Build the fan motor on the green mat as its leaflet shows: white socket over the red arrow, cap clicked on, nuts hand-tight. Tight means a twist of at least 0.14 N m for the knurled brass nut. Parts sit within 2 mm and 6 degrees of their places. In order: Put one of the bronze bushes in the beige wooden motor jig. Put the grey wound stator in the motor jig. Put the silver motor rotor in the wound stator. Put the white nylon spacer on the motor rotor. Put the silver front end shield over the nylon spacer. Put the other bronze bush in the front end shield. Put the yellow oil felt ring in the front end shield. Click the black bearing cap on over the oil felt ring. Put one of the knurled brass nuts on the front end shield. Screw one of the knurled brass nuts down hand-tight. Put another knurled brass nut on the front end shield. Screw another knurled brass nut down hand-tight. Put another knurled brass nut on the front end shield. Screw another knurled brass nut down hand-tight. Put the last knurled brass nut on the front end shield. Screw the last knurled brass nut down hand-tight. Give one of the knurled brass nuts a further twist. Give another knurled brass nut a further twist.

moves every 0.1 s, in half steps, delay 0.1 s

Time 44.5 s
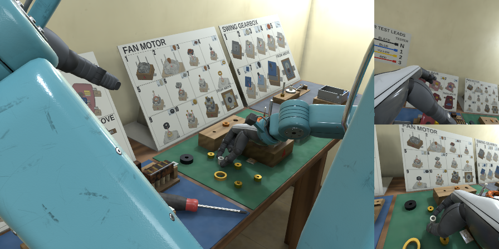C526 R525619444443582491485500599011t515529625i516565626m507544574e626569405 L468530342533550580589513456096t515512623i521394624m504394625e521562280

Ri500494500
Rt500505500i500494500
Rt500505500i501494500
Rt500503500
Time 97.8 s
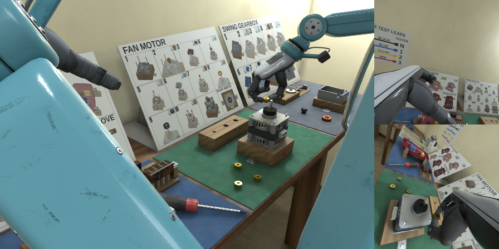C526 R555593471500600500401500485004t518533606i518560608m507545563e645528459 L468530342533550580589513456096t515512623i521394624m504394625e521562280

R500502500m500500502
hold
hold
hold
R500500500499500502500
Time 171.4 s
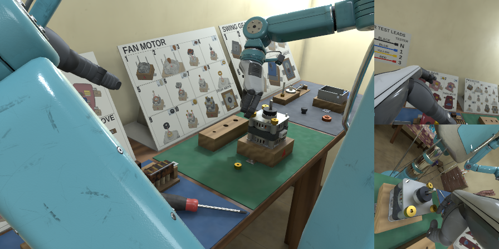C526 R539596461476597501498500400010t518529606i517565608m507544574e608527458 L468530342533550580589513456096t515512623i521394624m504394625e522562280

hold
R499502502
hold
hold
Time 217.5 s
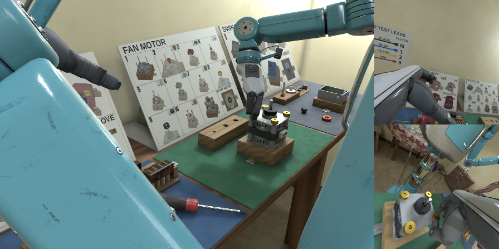C526 R544596458500600500494500400004t515533607i518559608m506544563e602529454 L468530342533550580589513456096t515512623i521394624m504394625e522562280

R497500501499504502500
R497500501500514500500
R499500502500524500500
R499500502500520500500
hold
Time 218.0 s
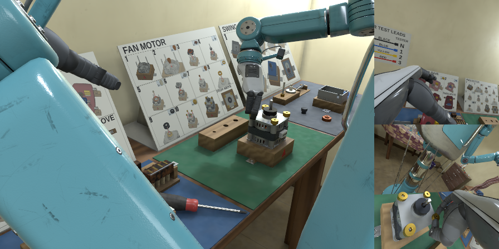C526 R544596458500600500483500401004t515533607i518559608m506545563e605529455 L468530342533550580589513456096t515512623i521394624m504394625e521562280

hold
R499500502502514501500
R499500502502526501500
R499500502500520500500
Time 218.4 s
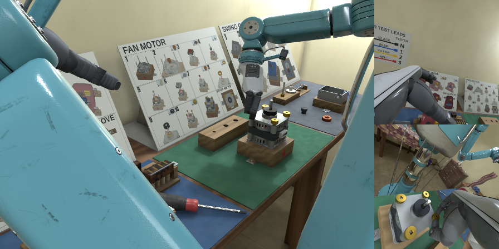C526 R544596458500600500474500404004t514533607i518559608m506545563e609530456 L468530342533550580589513456096t515512623i521394624m504394625e521562280

Rt508519488
hold
R500500500500502500500
hold
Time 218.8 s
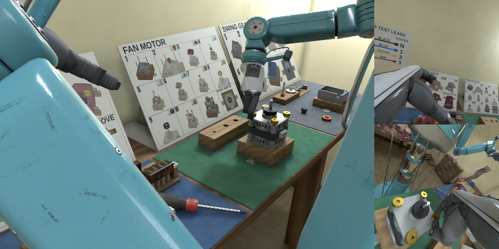C526 R543596458500600500471500404004t515533607i518559608m506545563e609530456 L468530342533550580589513456096t515512623i521394624m504394625e521562280

hold
R502500501500516500500
R502500501500530500500
R504500500500522500500
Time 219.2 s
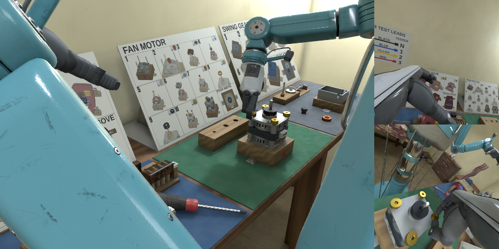C526 R543596458500600500461500408004t516533607i518559608m506545563e612531457 L467530342533550580589513456096t515512623i521394624m504394625e521562280

hold
R503500499500502500500
hold
R505500498500504500500
R504502500500520500500
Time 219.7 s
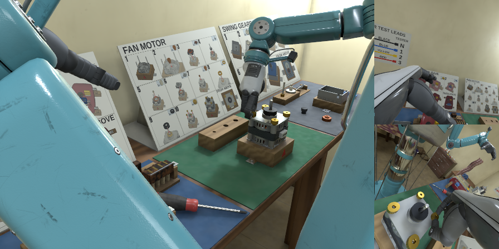C526 R543596458500600500458500409004t515533607i518559608m506545563e614531457 L468530342533550580589513456096t515512623i521394624m504394625e521562280

R504502500500534500500t508519488i504483490e539500508
R505500498500526500500
hold
hold
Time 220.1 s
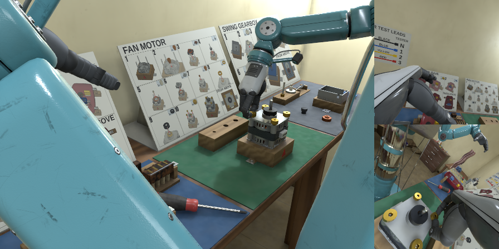C526 R543596459500600501443500418003t515533607i518558608m506545563e618531458 L468530343533550580589513456096t515512623i521394624m504394625e521562280

R506502497498514499500
R506502497498524499500
R506502497500520500500
hold
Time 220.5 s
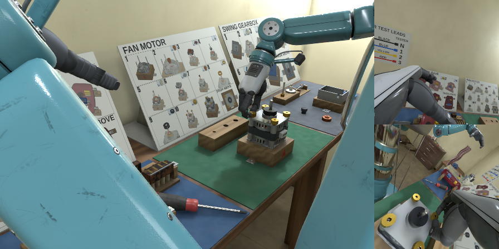C526 R543596459500600500435500424003t515533607i518558608m506545563e622531458 L468530343533550580589513456096t515512623i521394624m504394625e521562280

hold
R501500498500500500500
hold
hold
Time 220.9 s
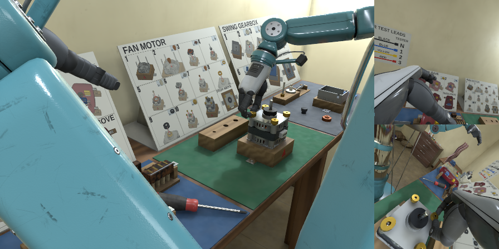C526 R543596459500600501434500424003t515533607i518558608m506545563e622531458 L468530342533550580589513456096t515512623i521394624m504394625e521562280

hold
R500500500500500500500
Rt509519487i504485491
hold
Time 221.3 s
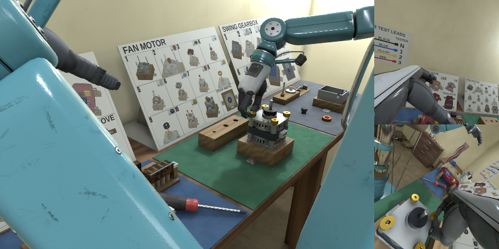C526 R543596459500600501435501424003t516533607i518558608m506545563e621531458 L468530342533550580589513456096t515512623i521394624m504394625e522562280

hold
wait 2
Rt504511494i502491495
Rt500501500i500499500
Rt500499500i500501500
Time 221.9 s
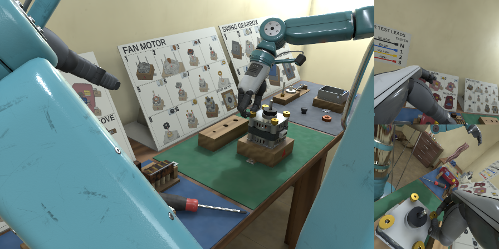C526 R542596459500600501435500424003t517533607i518558608m506545563e621531458 L468530343533550580589513456096t515512623i521394624m504394625e521562280

Rt500498500i499502500
Rt501497500i500503500
Rt501497500i500503500
R501500498t500493501i499507500m500499504
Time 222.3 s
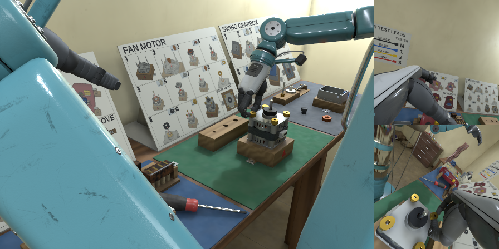C526 R543596459500600501435500424008t517530607i518561608m506545563e621531458 L468530342533550580589513456096t515512623i521394624m504394625e522562280

Ri499506499m500498507
Rt500498499m500498507
Rm500500506
Rm500501505
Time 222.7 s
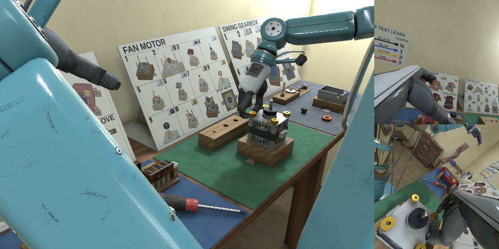C526 R543596459500600501435501424014t517525607i517567607m506543570e622531458 L468530342533550580589513456096t515512623i521394624m504394625e522562280

hold
hold
R506480501498504499500
R516464509498508499500
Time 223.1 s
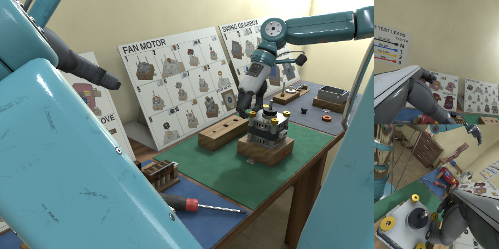C526 R543595459500600500434500425014t517526607i517567607m506544574e622531459 L468530342533550580589513456096t515512623i521394624m504394625e522562280

R530468528500514500500
R544486544500518500500
R545502547500518500500
R535510540500516500500
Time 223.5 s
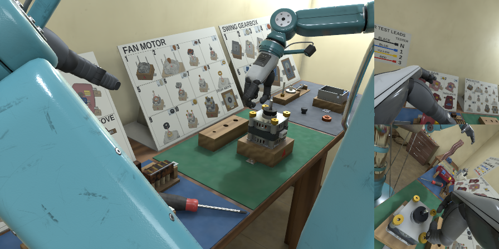C526 R551591467500600500425500433014t517526607i517567607m506544574e631528460 L468530342533550580589513456096t515512623i521394624m504394625e521562280

R522516526500510500500
R511518513500506500500
R503518506
R502516501
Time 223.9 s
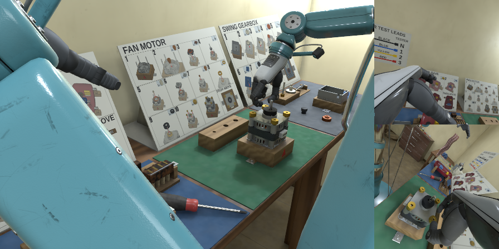C526 R554594470500600500422500438014t517526607i517567607m506544574e633529460 L468530342533550580589513456096t515512623i521394624m504394625e521562280

R500512500
R500508500
R498504499
R498502499
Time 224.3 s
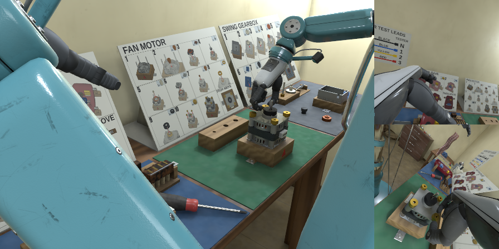C526 R554596470500600500422500438014t517526607i517567607m506544574e633530459 L468530342533550580589513456096t515512623i521394624m504394625e521562280

hold
hold
Rt500503500i500498500
Rt500505500i500495500
R502500501
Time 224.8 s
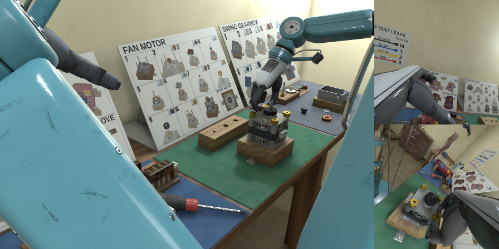C526 R554596470500600500422500438011t517529607i517566608m506544574e633530459 L468530342533550580589513456096t515512623i521394624m504394625e521562280

Ri500495500
Rt500502500i500495500
Ri500495500
Rt500502500i500499500
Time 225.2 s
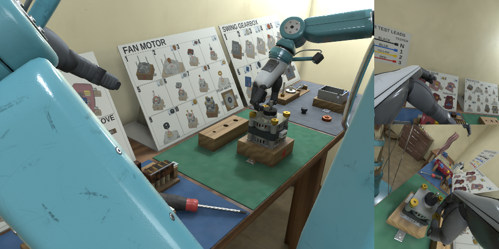C526 R554596470500600500422500438005t517532607i518560608m506544574e633530459 L468530342533550580589513456096t515512623i521394624m504394625e521562280

R500500500t501504497i501494497m500500499
Rt502511493i503488492m500500497
Rt502517490i504483489
Rt502516491m500500497
Rt502518491i503482489m500500497
R500500500500504500500m500500497
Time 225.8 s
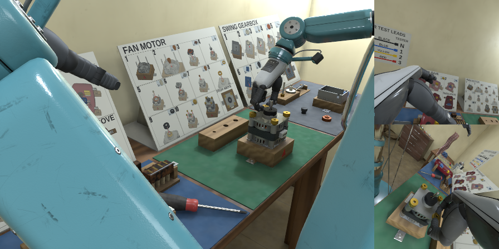C526 R554596470500600500422500438004t518533606i518560608m506544570e633530459 L468530342533550580589513456096t515512623i521394624m504394625e521562280

R500500500500528500500m500500497
R502500501500552500500m500500497
R502500501500564500500e549484502
R502502501500566500500i504481488m500500497
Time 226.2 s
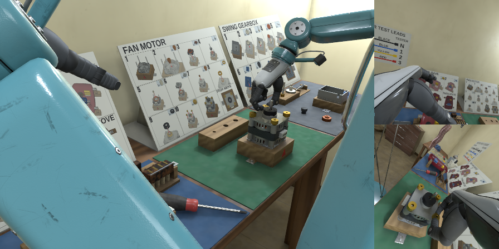C526 R554596470501600500406501465004t518533606i518560608m506544566e640528459 L468530342533550580589513456096t515512623i521394624m504394625e522562280

R502502501500566500500
R502502501500566500500
R503502499498566499500m500501498
R503502499499562502500
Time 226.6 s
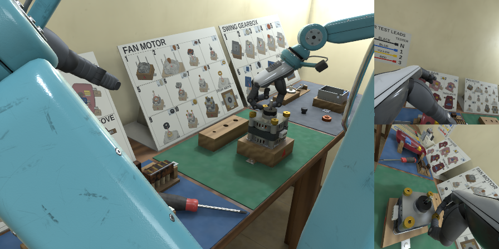C526 R555596470501600500401501512004t517533606i519560608m507544564e647527458 L468530342533550580589513456096t515512623i521394624m504394625e521562280

R502500501499542502500
hold
hold
hold
